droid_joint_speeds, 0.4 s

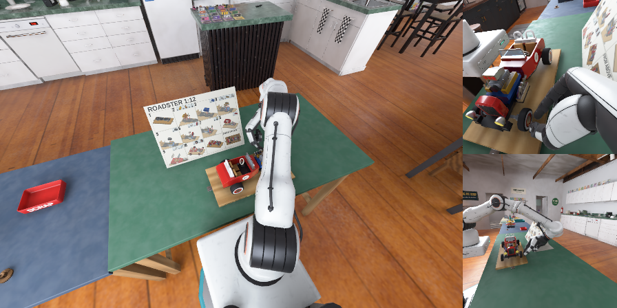R joints 31 60 58 -43 139 -155, 476 -255 47, -70 -10 -71, 2 99 -17, 0, tips 22 52 175, 23 80 177, 9 62 104, -14 57 92, -30 56 84. Torso joints 524. Base. Camera 11 125 733, 56 -24 -79, -39 -92 0

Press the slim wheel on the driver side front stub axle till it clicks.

[0.02, -0.08, 0.15, 0.07, -0.12, 0.06, 0.97, 0.000, -0.007, 0.002, -0.002, 0.009, 0.002, 0.001, 0.000, 0.002, 0.001, 0.000, 0.002, -0.001, 0.000, 0.002, 0.000, 0.000, 0.000, 0.000]
